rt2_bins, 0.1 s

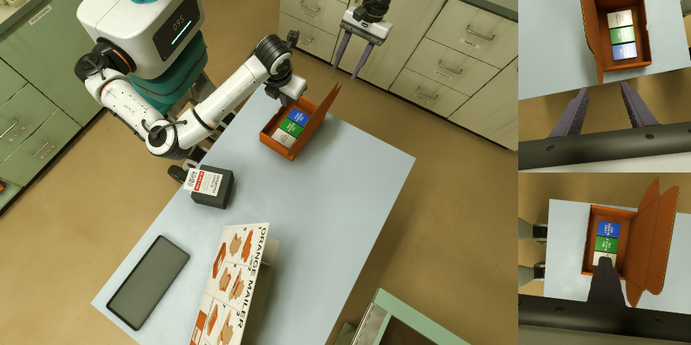R 508 -21 243, 5 28 -96, 99 -14 1, 0. L 619 183 225, -4 -30 -95, -99 14 -1, 56. Base. Camera 681 -493 955, -18 31 -93, 88 47 -1

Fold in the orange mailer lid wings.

0 143 125 140 137 127 128 255 128 128 128 128 128 128 143 128 128 128
